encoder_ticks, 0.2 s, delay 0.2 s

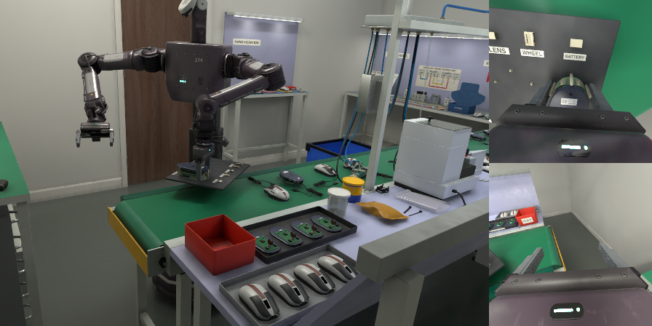R joints 65 78 -105 111 19 -3 -108, 565 -238 202, 82 48 -31, 50 -86 0, 110. L joints 90 39 -113 101 -67 -5 55, 450 168 91, 0 -1 -100, 99 -11 0, 71. Torso joints 776. Base. Camera 1862 624 642, -93 -19 -32, -22 97 6
2784,2934,855,3312,2260,2009,817,110,3068,2492,763,3200,1290,1995,2671,71,776,0,0,2048

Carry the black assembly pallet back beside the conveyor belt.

2773,2935,863,3311,2261,2010,814,110,3082,2355,735,2953,1305,2122,2360,61,778,0,0,2048
